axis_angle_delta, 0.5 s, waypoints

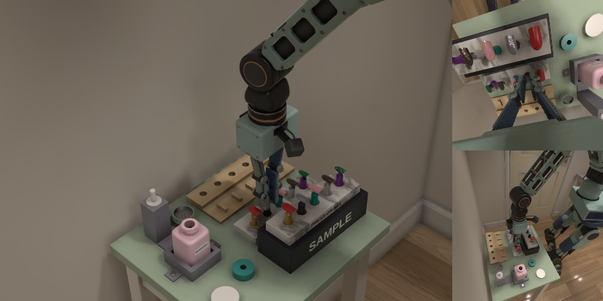R 493 259 66, 0 0 -100, -28 96 0, 12. Base. Camera -366 782 990, 69 -36 -63, -49 -87 -4

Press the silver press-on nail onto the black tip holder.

position: -0.1 0.0 0.8; rotation: -0.41 0.91 0.01 0.6; gripper: 0.7
base: 0.0 0.0 0.0
